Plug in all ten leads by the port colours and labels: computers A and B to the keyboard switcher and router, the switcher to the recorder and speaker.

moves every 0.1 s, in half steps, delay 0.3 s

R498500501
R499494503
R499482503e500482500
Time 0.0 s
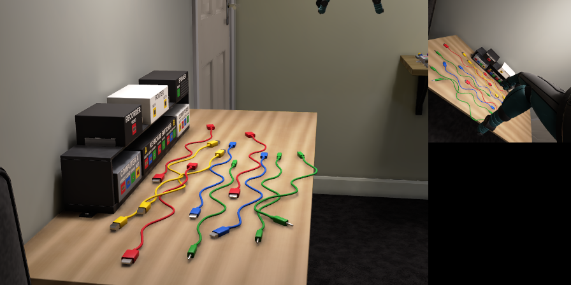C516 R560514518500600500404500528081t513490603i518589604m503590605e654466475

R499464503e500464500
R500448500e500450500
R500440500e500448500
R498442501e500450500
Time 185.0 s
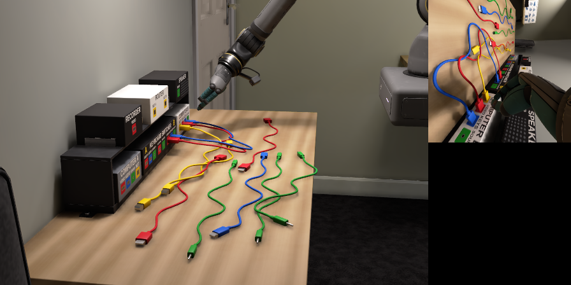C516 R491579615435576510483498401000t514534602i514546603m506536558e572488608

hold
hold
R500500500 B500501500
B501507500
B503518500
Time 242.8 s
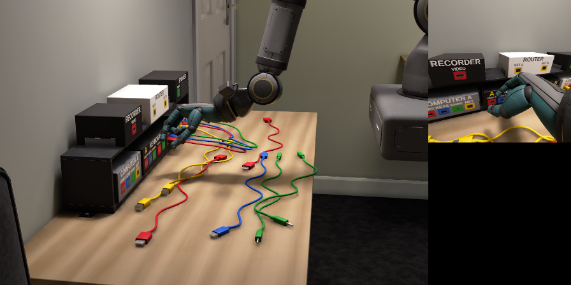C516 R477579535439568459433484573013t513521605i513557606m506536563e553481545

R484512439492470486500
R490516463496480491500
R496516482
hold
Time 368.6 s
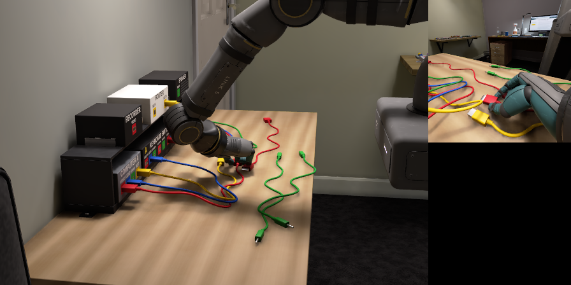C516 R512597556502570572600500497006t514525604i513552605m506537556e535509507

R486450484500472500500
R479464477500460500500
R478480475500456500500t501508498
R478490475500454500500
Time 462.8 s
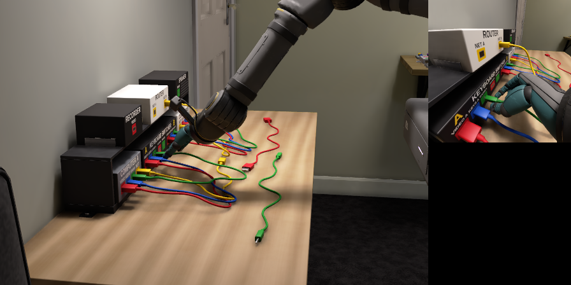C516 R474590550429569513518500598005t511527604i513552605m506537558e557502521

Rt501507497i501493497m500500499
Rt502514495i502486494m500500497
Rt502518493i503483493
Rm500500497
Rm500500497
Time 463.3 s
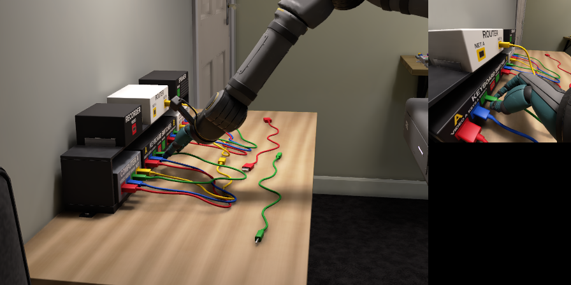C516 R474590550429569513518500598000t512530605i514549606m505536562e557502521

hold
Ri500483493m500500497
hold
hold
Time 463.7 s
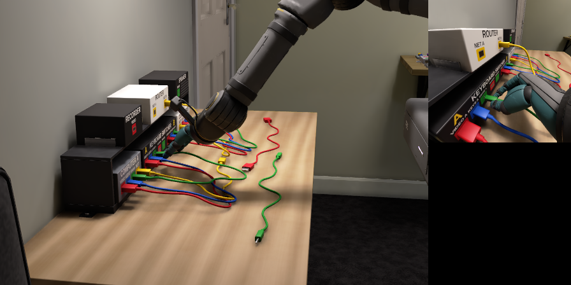C516 R474591550429569513518500598000t513531604i516548605m505536559e557502521

Rt503516494i503484493m500500498
hold
hold
Rm500501498
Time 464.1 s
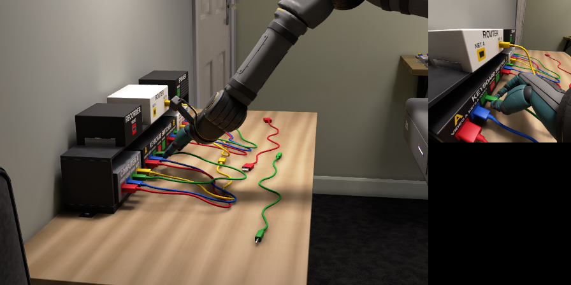C516 R474590550429569513518500598000t512531604i513548605m505537556e557502521

hold
R496498500t503525488i501476487
R492498497t505531483i503470481
R491498495
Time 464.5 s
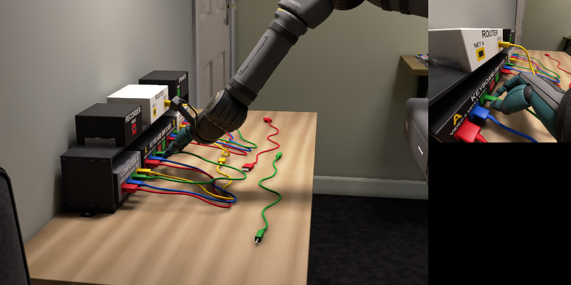C516 R474591551429569513518500598000t513531604i517548605m505537553e557502521

R491498495t506531482i505469481
R489500496
R488500497
R486500498
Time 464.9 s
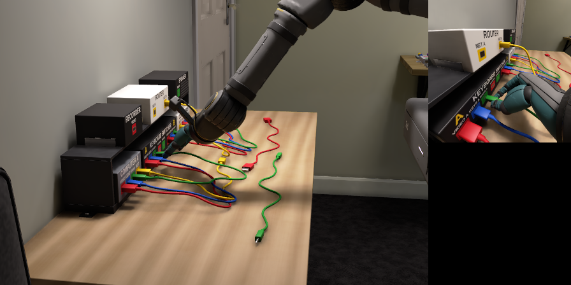C516 R474590550429569513518500598000t512532604i514547605m505538553e557502521

R485500500
R485500500
R484500498
hold
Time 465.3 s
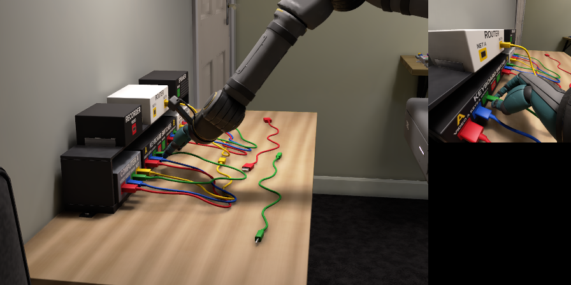C516 R474590550429569513519500598000t511533603i514548605m505538553e556502521

Rt507530483
hold
hold
R486502498
R486504498
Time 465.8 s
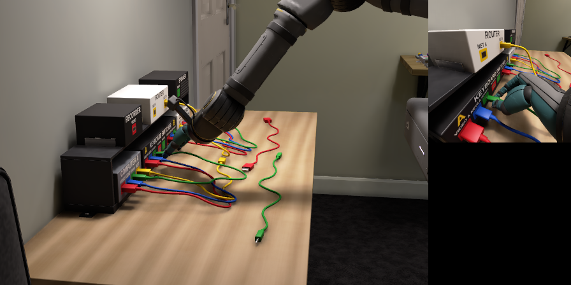C516 R473590550429570514519500598000t510533603i513548605m505538553e556503521

R485502496
R483500492
R483498492
R484496494
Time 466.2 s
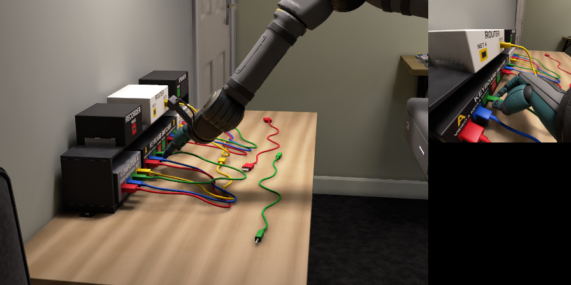C516 R473590550429570514519500598000t510533603i513548605m505538553e556503521

R484496498
R485498500
R485500500
R485502500
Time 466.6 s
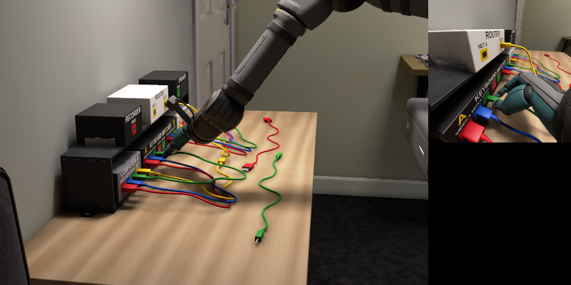C516 R473590550430570514519500598000t510533603i513549605m505538553e556503520

hold
R485502496
hold
hold
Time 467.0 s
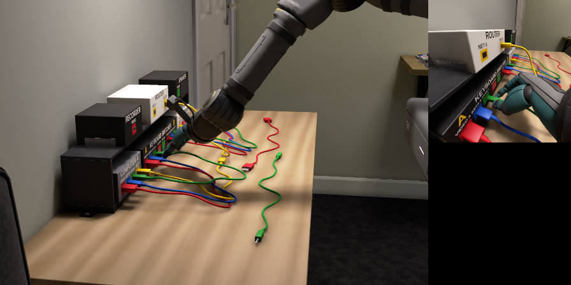C516 R473590550430570514519500598000t509533603i513549605m505538553e556503521

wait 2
R483502497
R484502494e500512504
R483500492e499510503
R483498492
R481496493
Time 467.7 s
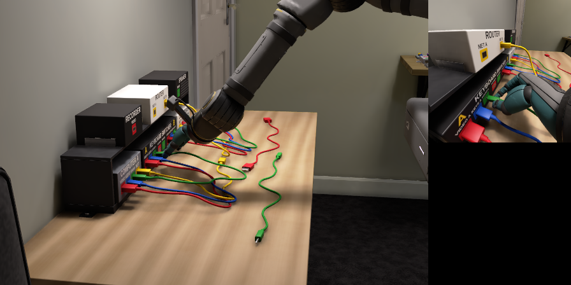C516 R473590550429570514519500598000t509533603i513549605m505538553e556503521

R482496495
R484498498
hold
R484500498
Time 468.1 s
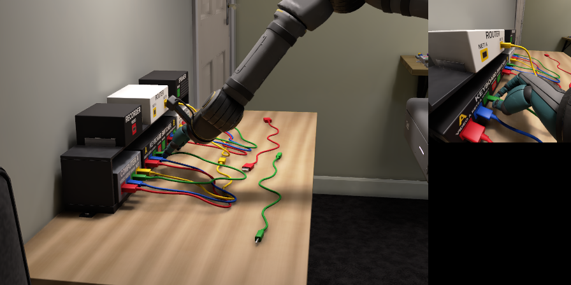C516 R473590550430570514519500598000t510534603i513549606m505538553e556503521

R483502497
R482500495
hold
R482500495
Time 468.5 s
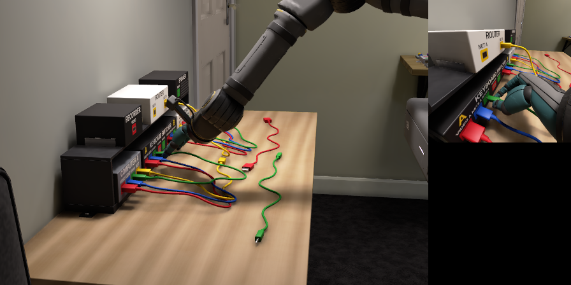C516 R473590550430570514519500598000t509533603i513549605m505538553e556503521

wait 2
R489500496t503516494i503482493
R495500498t499500500i500499500
Rt500499500i500501500
Rt500498500i500501500
R496500500t501498500i500501499
Rt501497500i500501499
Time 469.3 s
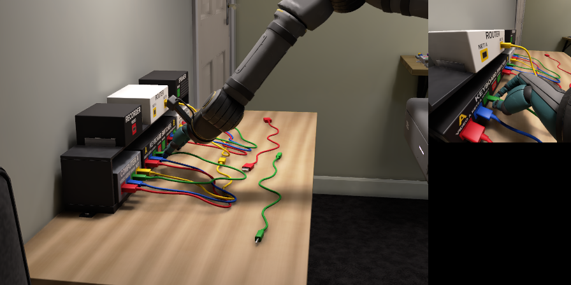C516 R473590550429570514519500598000t509533603i513550606m505538553e556503521

hold
R500500500
hold
hold
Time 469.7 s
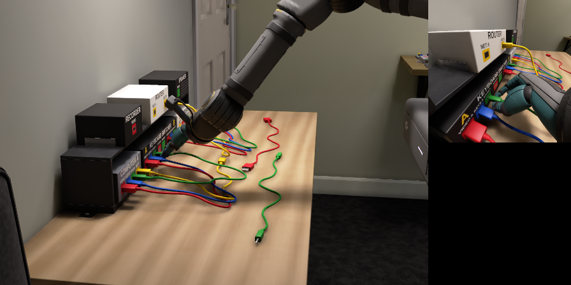C516 R472590550429569513518500598002t509531603i513553606m505538553e556503521

hold
R507500501t500498500
R512500503
R513500505
R506500504i500499500m500499502
Rt502499501m500500504
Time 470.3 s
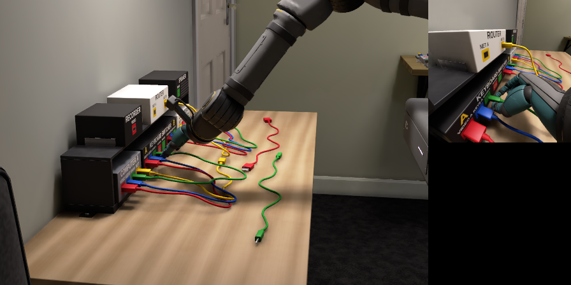C516 R473590550429569513518500598003t510530603i513553605m505538553e557503522

Rm500498505
Rt503502501i501495500m500500508
R501500502
Rt501503501i500495500
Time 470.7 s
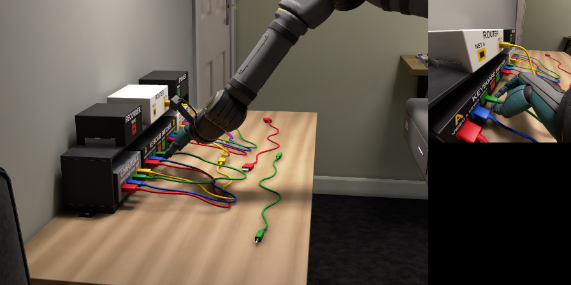C516 R474590550429569513518500598004t510528603i513553605m505537554e557502522

hold
R500500500t501505498i501494498
Rt502512495i502488495m500500497
Rt502517493i503483493
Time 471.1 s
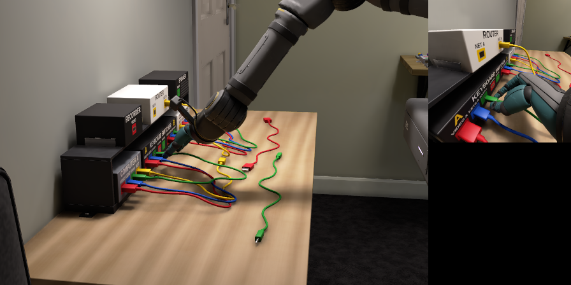C516 R474590551429569513518500598002t512529605i513549606m505537562e557502522

hold
Ri503484493m500500497
hold
Rm500500497
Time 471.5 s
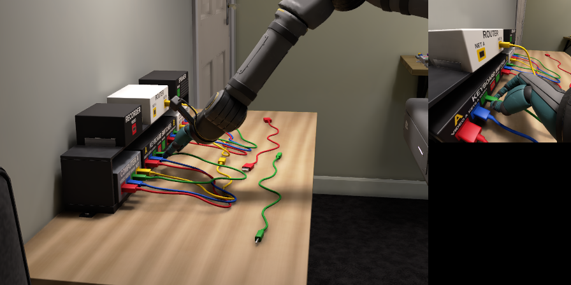C516 R474590551429569513518500598000t512530604i513548605m505537560e557502522

hold
hold
Rm500500498
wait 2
R497500499t503525489i505477488m500501498
R495500498t504531483i506471482
R492500497
Rt505531483i507470482m500500499
R490498498
